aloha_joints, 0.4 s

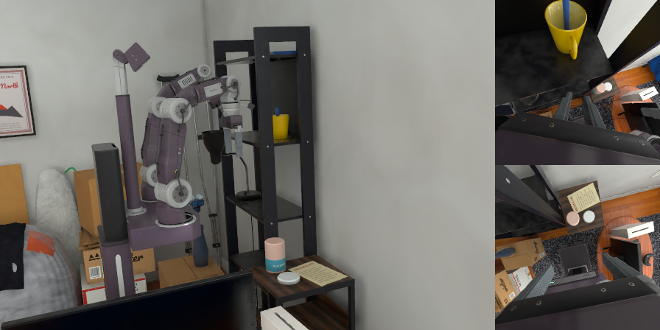R joints -17 1 78 0 101 17, 328 -105 1181, 0 0 -100, 0 -100 0, 110. L joints 8 3 62 16 92 -34, 426 166 1265, 41 -22 -89, -49 -87 -1, 27. Torso joints 602. Camera -252 -1769 1455, 35 92 -18, 93 -37 -6
[0.140, 0.052, 1.084, 0.282, 1.608, -0.591, 0.24, -0.298, 0.019, 1.362, 0.000, 1.760, 0.298, 1.00, 0.602]

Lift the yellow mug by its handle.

[0.290, 0.178, 0.980, 0.554, 1.561, -0.901, 0.24, -0.299, 0.020, 1.362, 0.000, 1.761, 0.299, 1.00, 0.602]
